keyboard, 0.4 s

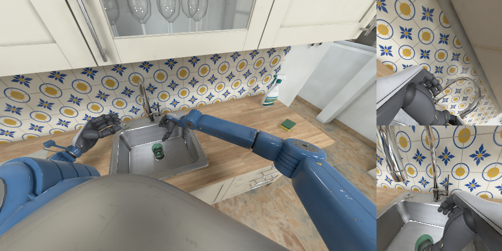R -164 635 563, -58 80 -15, -25 -1 97, 104, tips 21 5 176, 30 128 178, 6 132 178, -18 129 173, -38 127 155. L -370 470 475, 89 1 46, 46 1 -89, 60, tips 21 -26 177, 30 -107 178, 6 -107 178, -18 -108 173, -39 -111 155. Camera 1591, 0 72 70, 100 0 0

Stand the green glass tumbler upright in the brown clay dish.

R> a13 f48 s22 q2 l2 x1 middle 0 -2 0 L> x1
